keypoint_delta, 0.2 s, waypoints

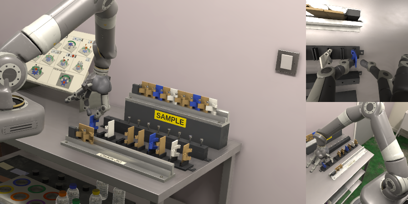R -195 673 1999, -13 99 9, -81 -16 56, 18, tips 0 -22 176, 30 123 158, 0 19 178, -30 123 159. Base. Camera 775, 2 29 96, 100 -8 0

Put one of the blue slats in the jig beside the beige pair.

R499504498502500502502500502t500500500i500503498m500501500r500503498 B500500500
